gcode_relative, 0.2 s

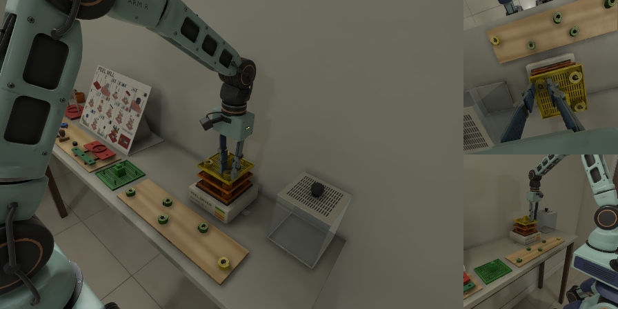R 520 -32 972, 0 0 -100, 1 100 0, 30. Base. Camera 43 -376 1401, 69 49 -54, 62 -78 8

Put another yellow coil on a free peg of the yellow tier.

G91 G1 X0.0 Y0.0 Z0.0 A0.0 B0.0 C0.0 S40.6
